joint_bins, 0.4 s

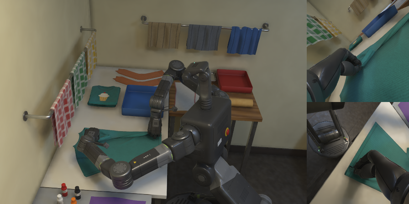R joints 114 13 -100 118 102 -69 -16, 314 15 29, 22 -41 -88, -42 78 -47, 0, tips 14 39 125, 21 52 126, 2 53 126, -12 47 122, -27 49 110. L joints 78 65 -74 87 139 -44 -73, 572 258 30, 27 -39 -88, -37 80 -47, 0, tips 15 -45 124, 23 -54 127, 3 -48 126, -12 -47 122, -27 -49 109. Torso joints 183. Base. Camera -408 1339 1246, 42 -72 -55, -85 -52 4

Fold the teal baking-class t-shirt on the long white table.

128 129 128 129 128 128 128 0 128 128 128 128 128 128 128 128 128 128 128 128 128 128 128 128 128 128 128 128 128 128 0 128 128 128 128 128 128 128 128 128 128 128 128 128 128 128 128 128 128 128
